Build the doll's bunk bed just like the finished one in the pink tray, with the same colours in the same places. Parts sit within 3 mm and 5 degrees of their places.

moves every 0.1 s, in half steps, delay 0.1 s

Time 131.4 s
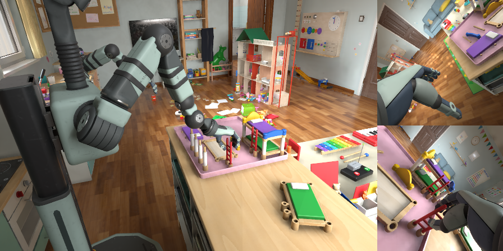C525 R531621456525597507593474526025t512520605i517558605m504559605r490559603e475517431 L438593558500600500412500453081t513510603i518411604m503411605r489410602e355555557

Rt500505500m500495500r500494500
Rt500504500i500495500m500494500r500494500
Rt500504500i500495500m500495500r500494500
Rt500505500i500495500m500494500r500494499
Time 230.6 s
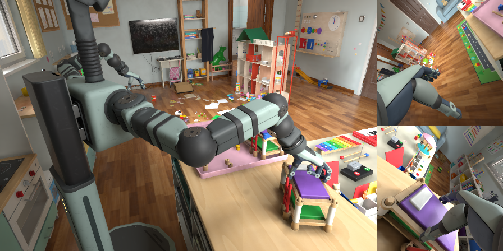C525 R579617395499600500599501486080t512492604i520587605m505590605r492534552e498569367 L419593582500600500425500434081t513510603i518411604m503411605r489410602e338555563

R498474498m500498500
R498460500r500500501
R498454500r500500501
R498466500
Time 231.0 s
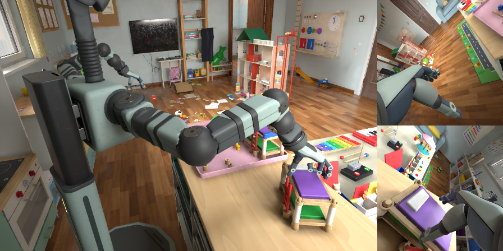C525 R579613395499600500599501486080t512492604i520587605m505588605r492534555e499568367 L419593582500600500425500434081t513510603i518411604m503411605r489410602e338555563

R498484500
hold
hold
hold
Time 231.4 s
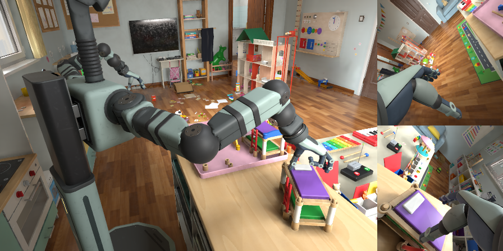C525 R579608395499600500599501486080t512492604i520587605m505588605r492534555e500568368 L419593582500600500425500434081t513510603i518411604m503411605r489410602e338555563

hold
Re500490500 Le502500500
hold
hold
Re500488500
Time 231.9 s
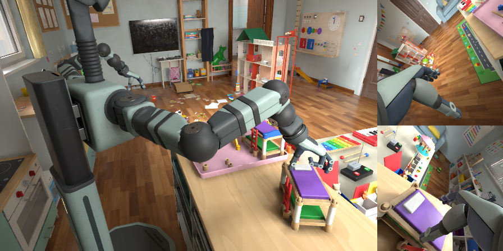C525 R579609395498600500599502486080t512492604i520587605m505588605r492534555e499567368 L419593582500600500425500434081t513510603i518411604m503411605r489410602e338555563

Re500486500
Re500486500
Re500486500
Re500486500
Re500486500
R498498500e491456495 Le498500500
Re489450495
Re492444499
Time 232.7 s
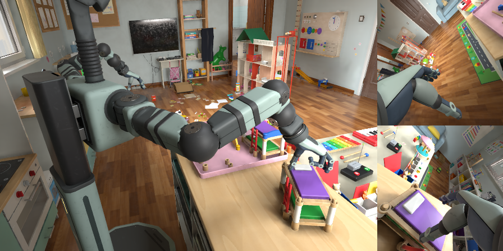C525 R579609395499600501599501485080t512492604i520587605m505588605r492534555e499566367 L419593582500600500425500434081t513510603i518411604m503411605r489410602e338555563

Re496452502
Re494458503
hold
hold
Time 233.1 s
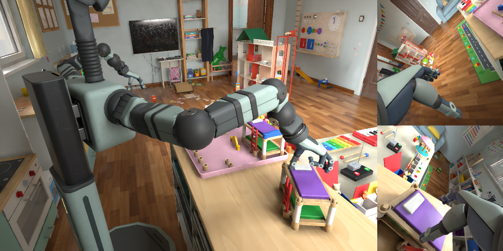C525 R579609395499600500599501486080t512492604i520587605m505588605r492534555e497557367 L419593582500600500425500434081t513510603i518411604m503411605r489410602e338555563

hold
hold
hold
hold
R498494500e500488502 L498494500
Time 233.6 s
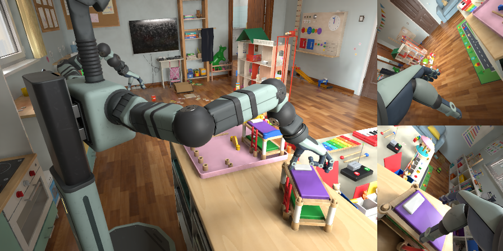C525 R579609395499600500599501486080t512492604i520587605m505588605r492534555e497556367 L419593582500600500425500434081t513510603i518411604m503411605r489410602e338555563

R498480500e502478502 L498482500e500482500
R498464500e502466502 L498464498e500466500
R498450500e502462502 L496452498e500454500
R496446498e502458502 L496446498e502448500
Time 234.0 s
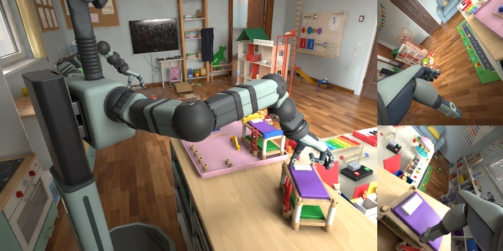C525 R579605395499600500599501486080t512492604i520587605m505588605r492534555e497552367 L419589582500600500425500434081t513510603i518411604m503411605r489410602e338551563

R498446500e502458502 L498448500e502450500
R498456500e502460502 L498458500e502456500
R498460500e502462502 L498460500e500458500
R498460500e500460500 L498462500e500460500
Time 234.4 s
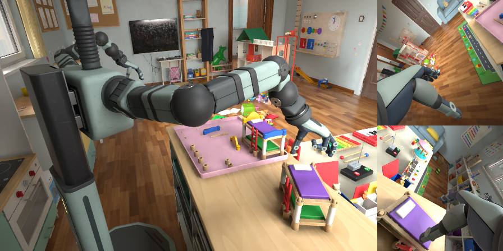C525 R579593395499600500599501486080t512492604i520587605m505588605r492534555e497541367 L419578582500600500425500434081t513510603i518411604m503411605r489410602e338539562

R498470498e500458500 L498470500e500466502
R498486498e500474500 L498486498
hold
R496500500
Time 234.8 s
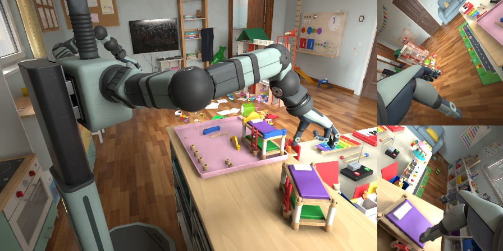C525 R579589395499600500599501486080t512492604i520587605m505588605r492534555e497536367 L419573582500600500425500434081t513510603i518411604m503411605r489410602e338535563

hold
hold
hold
R498498500
R496504504502498502500
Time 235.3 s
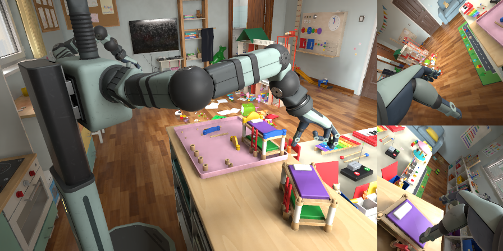C525 R579589395499600500599501486080t512492604i520587605m505588605r492534555e497536367 L419573582500600500425500434081t513510603i518411604m503411605r489410602e338535563

R493510511
R492514517504500502500e506514501
R490518523506500503500e506520501
R487524530506498503500e504522500
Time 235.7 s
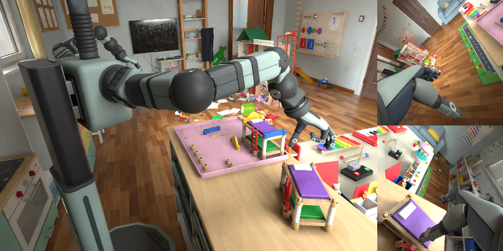C525 R578591398497600503599503486080t512492604i520587605m505588605r492534555e497537367 L419573582500600500425500434081t513510603i518411604m503411605r489410602e338535563

R486528536506496503500e506524501
R485526546509496505500e511524505
R484526554511494505500e513524507
R482526562511492505500e515524508
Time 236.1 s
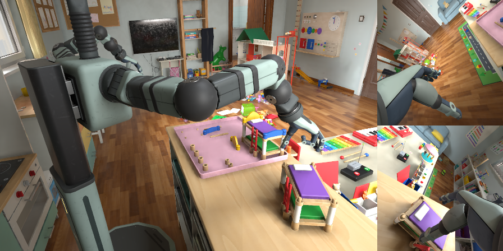C525 R575597406494599508599507489080t512492604i520587605m505588605r492534555e499541368 L419573582500600500425500434081t513510603i518411604m503411605r489410602e338535563

R481522568508490503500e517522512
R478518575508490503500e520518516
R476512577506488503500
R476506579506488501500
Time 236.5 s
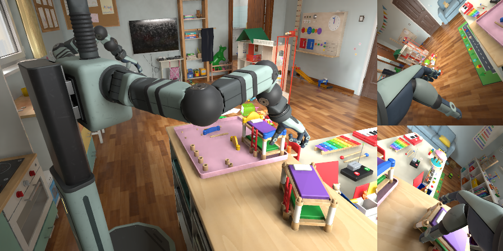C525 R571602421490599514599510497080t512492604i520587605m505588605r492534555e502546370 L419573582500600500425500434081t513510603i518411604m503411605r489410602e338535563

R478500579506488499500
R478496575504486498500e525506528
R475490571502486498500
R475484565500486496500e521482526 Le498498500
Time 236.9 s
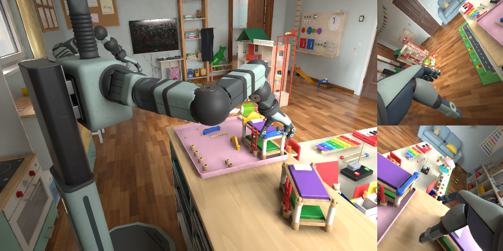C525 R567602438489598516599510507080t512492604i520587605m505588605r492534555e507548375 L419573582500600500425500434081t513510603i518411604m503411605r489410602e338535563

R478482557499488494500e517476526
R480474554499488492500e517468526
R477470551495488490500e517464526 Le500500500
R480472538495490490500e512466523
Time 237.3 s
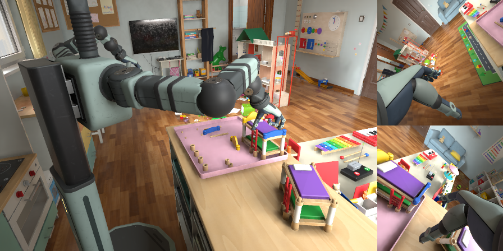C525 R562598450493599514599505516080t512492604i520587605m505588605r492534555e512543381 L419573582500600500425500434081t513510603i518411604m503411605r489410602e338535563

R484478524495494492500e508476515
R488480517495494492500e505474514
R491480511495496492500e503476510
R493480507497498494500e501478506
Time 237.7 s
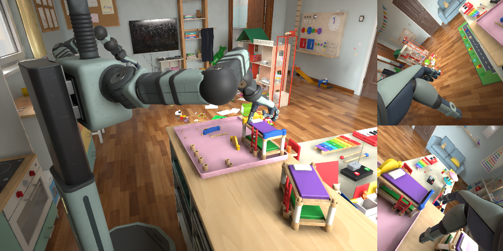C525 R560593454498599510598500520080t512492604i520587605m505588605r492534555e513538384 L419573582500600500425500434081t513510603i518411604m503411605r489410602e338535563

R492486505497498494500e501482506
R494488503e501486506
R496492500498498498500e500490504
R498494498
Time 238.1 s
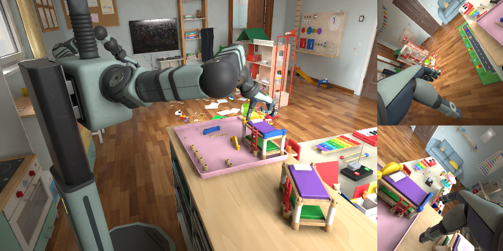C525 R559591455501600508598498521080t512492604i520587605m505588605r492534555e512535385 L419573582500600500425500434081t513510603i518411604m503411605r489410602e338535563

R498498498500500498500
hold
R498498500
hold
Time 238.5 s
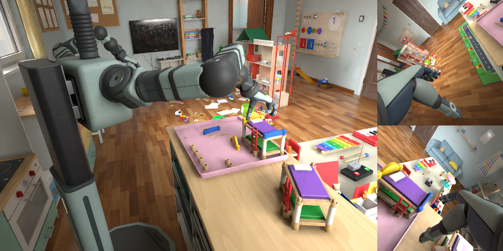C525 R559591455502600508598497521080t512492604i520587605m505588605r492534555e512535385 L419573582500600500425500434081t513510603i518411604m503411605r489410602e338535563

R498498504t500504500i500498500m500498500
R492496519498502500500t500508500i500494500m500494500
R484492540t500510500i500492500m500491500
R475490565496502502500t500510500i500491500m500490500e521444570
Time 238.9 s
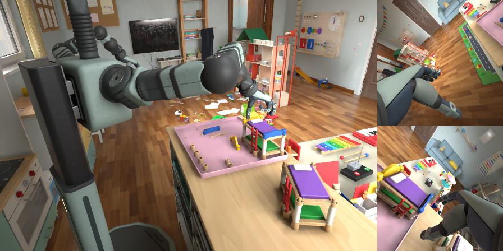C525 R559590457501600507598497520072t513498604i520582605m505584605r492534555e513533387 L419573582500600500425500434081t513510603i518411604m503411605r489410602e338535563

R468488582496504502500t500510500i500490500m500489500e516420597
R466484594494506501500t500511500i500489500m500489500e509412620
R464484598494506501500t500511500i500489500m500489500e498418631
R462488600494506503500t500512500i500489500m500489500e492440632
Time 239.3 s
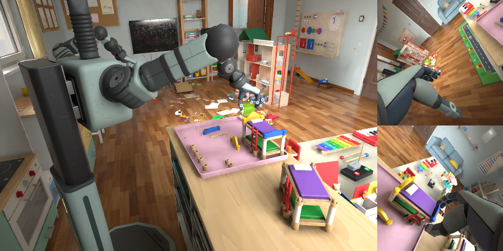C525 R552587477501600503599499516043t513512604i520568605m505568605r492534555e516515412 L419573582500600500425500434081t513510603i518411604m503411605r489410602e338535563

R464496596496506502500t500509500m500489500
R468520580496504500500t500502500i500495500m500495500
R476546559498502500500t500502500i500496500m500496500
R489578531t500502500i500498500m500499500
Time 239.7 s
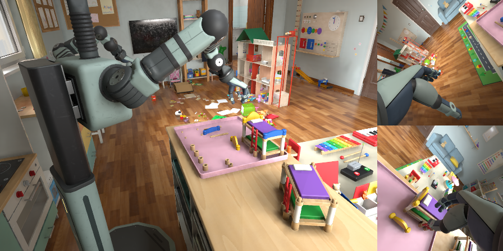C525 R545591495500600500599500513027t513519604i520559605m505559605r492534555e514512435 L418573583500600500425500434081t513510603i518411604m503411605r489410602e338535563

R497598508500500500500t501508499i500496499m500496499r500500498
R500608496t500501500i500499500m500499500r500500501
R500606496r500500501
R500598496r500500501e517562524
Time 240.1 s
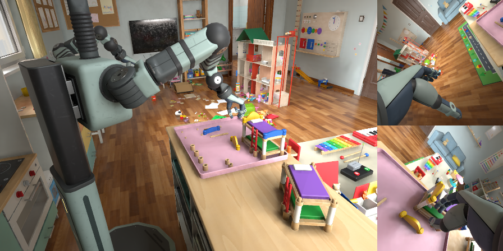C525 R545613496500600500599500513022t513522604i520557605m505557605r492534556e518522443 L419573582500600500425500434081t513510603i518411604m503411605r489410602e338535563

R500582498e514558519
R500562496
R500542496
R500520498
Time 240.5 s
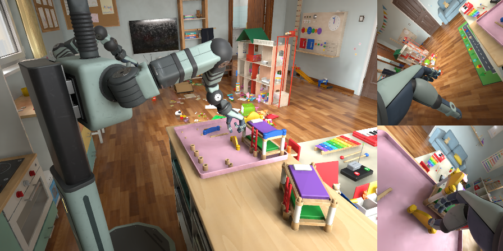C525 R545626496500600500599500513023t513521604i520557605m505557605r492534556e520530445 L419573582500600500425500434081t513510603i518411604m503411605r489410602e338535563

hold
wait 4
R500498496
hold
R502500496
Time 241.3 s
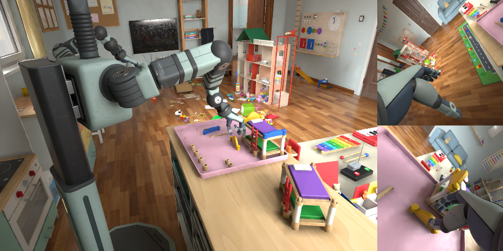C525 R545628496500600500599500513023t513521604i520557605m505557605r492534556e520532446 L418573582500600500425500434081t513510603i518411604m503411605r489410602e338535563

hold
R500500496
R498502496
R498518496500502500500
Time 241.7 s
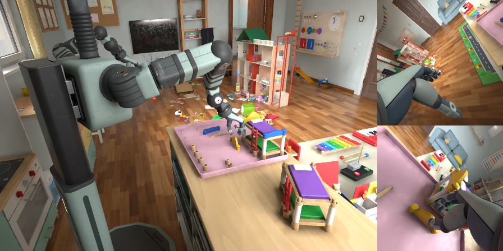C525 R545628496500600500599500513023t513521604i520557605m505557605r492534556e520532446 L418573582500600500425500434081t513510603i518411604m503411605r489410602e338535563

R498534496
R500536496
R500528496
R500516496
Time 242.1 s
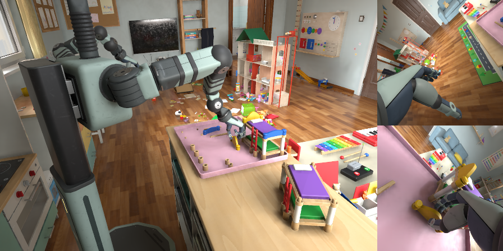C525 R545635495500600500599500513023t513521604i520557605m505557605r492534556e520536448 L419573582500600500425500434081t513510603i518411604m503411605r489410602e338535563

hold
R500498498
hold
Rt500502500i500498500m500498500
Rt500505500i500495500m500495500
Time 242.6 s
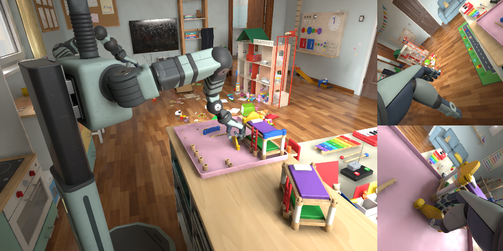C525 R545635495500600500599500513023t513521604i520557605m505557605r492534556e520537448 L418573582500600500425500434081t513510603i518411604m503411605r489410602e338535563

Ri500495500
Rt500504500i500495500m500495500
Rt500504500i500495500m500495500
Rt500504500i500495500m500495500
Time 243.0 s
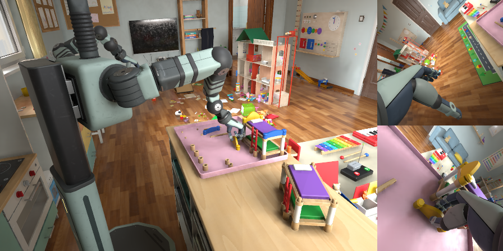C525 R545635495500600500599500513012t513526604i520551605m505551605r492534556e520537448 L418573582500600500425500434081t513510603i518411604m503411605r489410602e338535563

Rt500504500i500494500m500495500
Rt500504500i500494500m500495500
Rt500501500i500496500m500499500
Rt500505498i499498498m500499498r500500499
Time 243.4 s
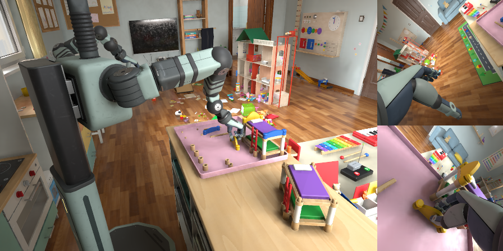C525 R545635495500600500599500513005t513528605i520546606m505546606r492534556e520537448 L418573582500600500425500434081t513510603i518411604m503411605r489410602e338535563

Rt501510497i499497498m500497498r500500497
Rt501510497
R500496498m500496498r500500498
R500484498i499495498r500500498
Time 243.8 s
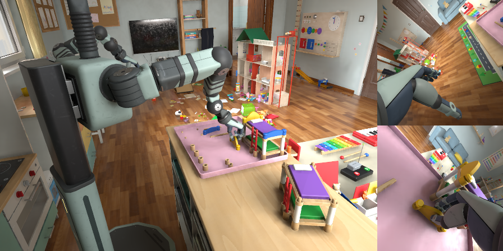C525 R545635495500600500599500513004t513530604i520546605m505547605r492534553e520537448 L418573582500600500425500434081t513510603i518411604m503411605r489410602e338535563

R500466498r500500498
R500444498
R500426496r500500498
R501406492502498500500
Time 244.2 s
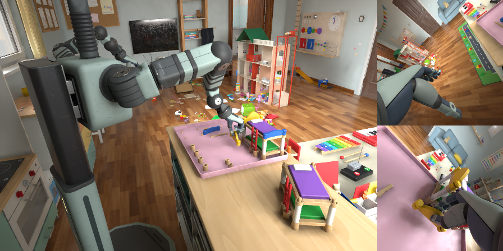C525 R545627495500600500599500513004t513530604i520546605m506547605r492534551e520533447 L419573582500600500425500434081t513510603i518411604m503411605r489410602e338535563

R506394483502494500500e495442448
R514398462500484500500i499496499r500501498e497448416
R526412439500476498500e498462386
R536430418500468498500e497484358
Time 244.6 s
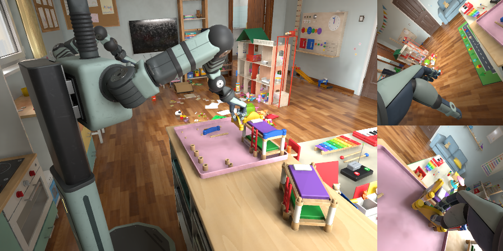C525 R547607491500600500598500520004t513530604i520546605m506547605r492534549e519521435 L418574583500600500425500434081t513510603i518411604m503411605r489410602e338535563

R542446405500462500500
R544462399500456500500t502509497r500501499
R545474397500454498500
R545486397500454498500
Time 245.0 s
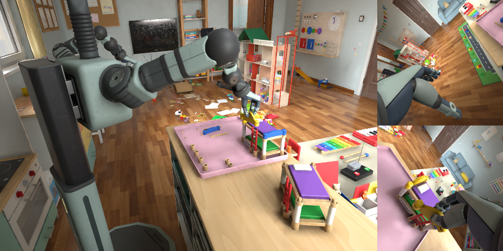C525 R557596469500600501587499550004t513530604i520546606m506547605r492536547e515525395 L419573582500600500425500434081t513510603i518411604m503411605r489410602e338535563

R547492396500454498500
R545500395500454498500 L498500500
R545504395500454498500
R543510395500454498500
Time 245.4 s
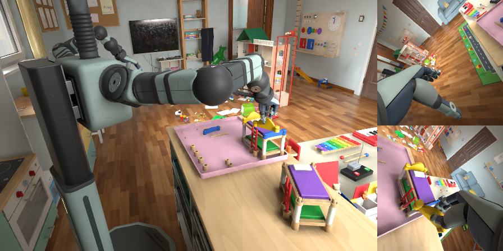C525 R567596448500600502566498575004t513530604i520546606m506547605r492536547e508541377 L419573582500600500425500434081t513510603i518411604m503411605r489410602e338535563

R543514395500454498500
R543520397498454498500
R542524403498456498500
R539524411500462498500
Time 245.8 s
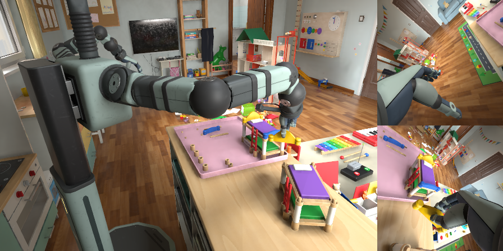C525 R575599429500600503542498591004t513530604i520546606m506547605r492536547e507543376 L419573582500600500425500434081t513510603i518411604m503411605r489410602e338535563

R532526426500468498500
R521524448500476498500
R511522469500484498500
R503512486
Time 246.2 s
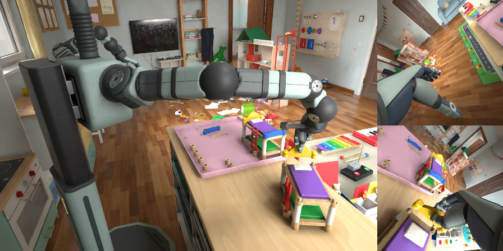C525 R582605415500600503522497597004t513530604i520546606m506547605r492536547e513537384 L419573582500600500425500434081t513510603i518411604m503411605r489410602e338535563

hold
hold
hold
hold
hold
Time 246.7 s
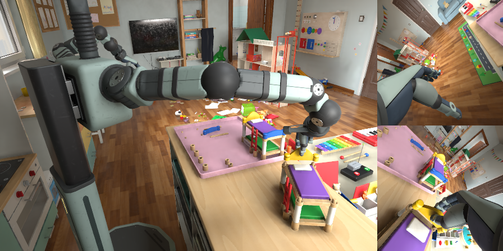C525 R582606414501600503521497598004t513530604i520546606m506547605r492536547e513538385 L419573582500600500425500434081t513510603i518411604m503411605r489410602e338535563

hold
R496498500
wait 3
R496500502498496502500
R496502502499492506500
R496506504499492506500
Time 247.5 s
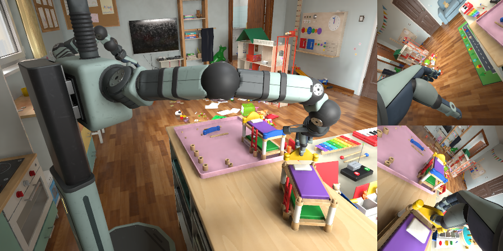C525 R582606414500600502520498598004t513530604i520546606m506547605r492536547e514538386 L419573582500600500425500434081t513510603i518411604m503411605r489410602e338535563

R496510502498496502500
R496510500
R496508498
R496508498
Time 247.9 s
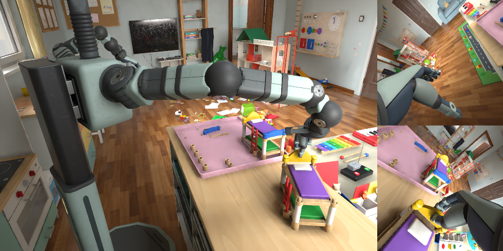C525 R581608415497600501516499599004t513530604i520546606m506547605r492536547e515538389 L419573582500600500425500434081t513510603i518411604m503411605r489410602e338535563

R498510500
R498512500
hold
Ri498495498m499497499
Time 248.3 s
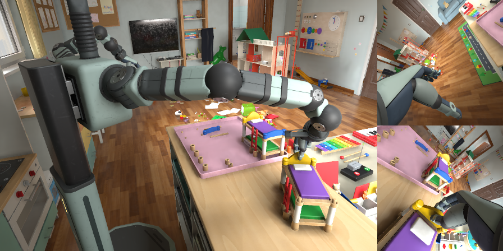C525 R581611415497600501516499599004t513530604i520546606m506547605r492536547e516539389 L419573582500600500425500434081t513510603i518411604m503411605r489410602e338535563

R498498500
hold
hold
Rt501504499i500497499m500498500
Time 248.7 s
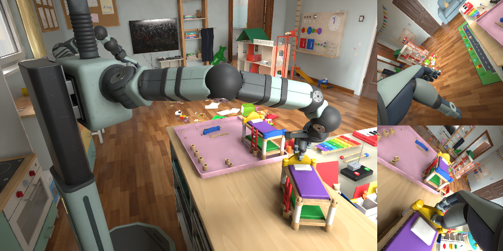C525 R581611415497600501516499599004t513530604i519546606m505547605r492536547e516539389 L419573582500600500425500434081t513510603i518411604m503411605r489410602e338535563

R498500500t500499500i501500500m501500500
Ri500501500m500501500
hold
Rt500499500i499501500m500502500
